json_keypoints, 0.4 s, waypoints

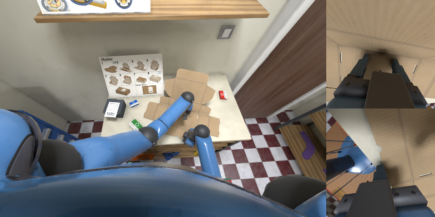R 342 -95 15, 5 20 -98, 96 -28 -1, 0. L 557 -67 17, 17 -2 -99, -14 -99 0, 70. Base. Head 8 60. Camera 101 22 825, 49 6 -87, 14 -99 1
{"right": {"points": [336.7, -118.8, 132.2, 332.8, -92.0, 14.8, 352.0, -97.6, 14.6]}, "left": {"points": [536.9, -64.3, 135.4, 550.7, -111.3, 17.0, 562.9, -22.5, 17.1]}, "base": [0.0, 0.0, 0.000], "head": [0.138, 1.048]}

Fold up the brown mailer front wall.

{"right": {"points": [335.0, -155.3, 134.6, 341.3, -95.5, 30.3, 360.5, -101.1, 30.2]}, "left": {"points": [536.1, -63.7, 128.0, 548.4, -110.1, 9.2, 561.3, -21.2, 9.8]}, "base": [0.0, 0.1, 0.001], "head": [0.137, 1.048]}
